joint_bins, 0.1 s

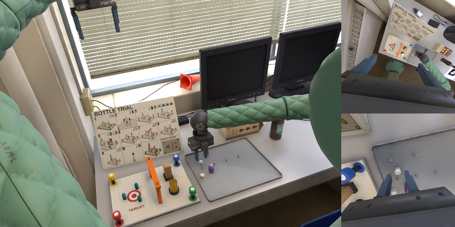R joints 71 43 -88 99 74 -80 64, 781 -199 788, 1 0 -100, -14 -99 0, 35. L joints 120 23 -96 65 -68 106 -135, 897 104 1414, 0 0 -100, 0 -100 0, 110. Torso joints 678. Base. Camera 67 251 1585, 77 -34 -54, -46 -88 -10

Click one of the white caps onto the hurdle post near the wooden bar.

128 128 128 128 128 128 128 81 128 128 128 128 128 128 128 255 128 128 128 128
